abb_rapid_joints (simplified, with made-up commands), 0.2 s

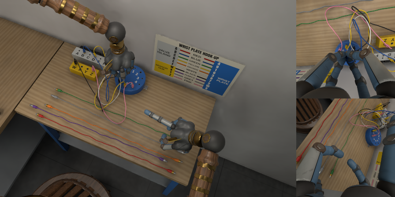R joints 76 43 -83 103 81 -89 18, 601 -256 160, 2 64 -77, 100 5 6, 21, tips 0 -21 163, 144 0 159, 0 20 163, -146 0 157. L joints 24 100 -122 91 103 -55 19, 709 78 186, -1 -7 -100, -76 65 -4, 7, tips 0 16 178, 11 0 182, 0 -10 178, -16 0 179. Torso joints 511. Base. Camera 214 -379 1243, 39 23 -89, 59 -81 5
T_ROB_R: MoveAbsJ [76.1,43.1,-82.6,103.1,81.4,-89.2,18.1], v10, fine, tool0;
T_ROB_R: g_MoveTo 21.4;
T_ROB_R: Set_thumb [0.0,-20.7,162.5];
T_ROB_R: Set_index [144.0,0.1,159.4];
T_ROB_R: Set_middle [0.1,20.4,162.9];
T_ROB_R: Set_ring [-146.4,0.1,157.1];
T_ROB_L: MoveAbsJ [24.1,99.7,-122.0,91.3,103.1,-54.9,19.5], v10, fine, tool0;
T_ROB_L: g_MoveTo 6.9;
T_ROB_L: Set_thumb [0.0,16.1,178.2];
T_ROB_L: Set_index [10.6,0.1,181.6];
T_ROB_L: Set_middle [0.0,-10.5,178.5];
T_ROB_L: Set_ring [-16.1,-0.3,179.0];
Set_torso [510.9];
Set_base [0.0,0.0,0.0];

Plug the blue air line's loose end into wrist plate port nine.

T_ROB_R: MoveAbsJ [74.5,46.5,-83.9,103.8,76.6,-90.6,19.3], v150, fine, tool0;
T_ROB_R: g_MoveTo 21.6;
T_ROB_R: Set_thumb [0.0,-20.8,162.7];
T_ROB_R: Set_index [146.3,0.2,157.7];
T_ROB_R: Set_middle [0.0,20.3,162.3];
T_ROB_L: MoveAbsJ [24.1,98.8,-122.1,86.9,104.1,-57.4,17.9], v200, fine, tool0;
T_ROB_L: g_MoveTo 0.0;
T_ROB_L: Set_thumb [0.0,2.1,170.3];
T_ROB_L: Set_index [-17.6,0.4,162.8];
T_ROB_L: Set_middle [-0.3,12.3,164.0];
T_ROB_L: Set_ring [7.1,0.1,165.2];
Set_base [-0.1,0.0,0.0];
